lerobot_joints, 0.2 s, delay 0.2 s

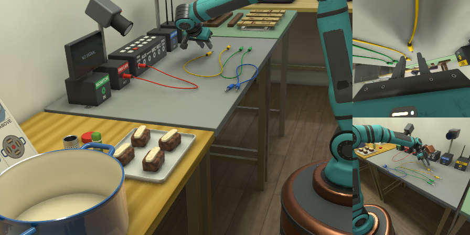R joints -17 9 101 -46 79 108, 738 44 912, 16 -69 -71, 98 21 1, 30. Camera -570 1464 1439, 67 -62 -41, -70 -71 -6
{"j1.pos": -17.1, "j2.pos": 9.0, "j3.pos": 101.1, "j4.pos": -46.0, "j5.pos": 78.6, "j6.pos": 108.3, "grip.pos": 27}

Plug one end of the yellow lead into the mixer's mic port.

{"j1.pos": -16.6, "j2.pos": 9.6, "j3.pos": 101.4, "j4.pos": -45.8, "j5.pos": 78.2, "j6.pos": 108.3, "grip.pos": 27}
